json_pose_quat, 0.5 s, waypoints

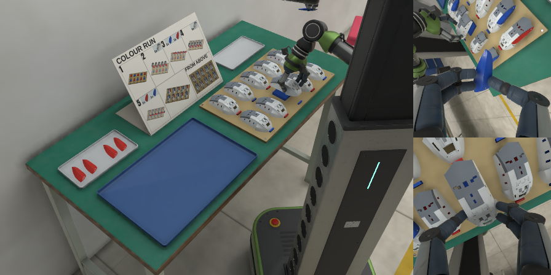R 355 105 73, 13 -7 -99, 44 -89 12, 50, tips 0 -35 145, 12 32 146, -12 32 147. L 646 -4 226, -62 9 -78, 78 1 -62, 17, tips 0 18 129, 12 -17 130, -12 -17 130. Base. Camera -892 500 1050, 71 -4 -70, -5 -100 0
{"right": {"position": [0.355, 0.105, 0.073], "rotation": [0.051, 0.971, 0.229, 0.055], "gripper": 0.050, "thumb": [0.000, -0.035, 0.145], "index": [0.012, 0.032, 0.146], "middle": [-0.012, 0.032, 0.147]}, "left": {"position": [0.646, -0.004, 0.226], "rotation": [0.264, -0.676, -0.658, 0.201], "gripper": 0.017, "thumb": [0.000, 0.018, 0.129], "index": [0.012, -0.017, 0.130], "middle": [-0.012, -0.017, 0.130]}, "base": [0.000, 0.000, 0.000]}

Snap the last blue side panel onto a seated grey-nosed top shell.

{"right": {"position": [0.354, 0.104, 0.036], "rotation": [0.052, 0.970, 0.229, 0.056], "gripper": 0.035, "thumb": [0.000, -0.019, 0.142], "index": [0.012, 0.021, 0.144], "middle": [-0.012, 0.022, 0.145]}, "left": {"gripper": 0.015, "thumb": [0.000, 0.016, 0.128], "index": [0.012, -0.016, 0.130], "middle": [-0.012, -0.016, 0.130]}}
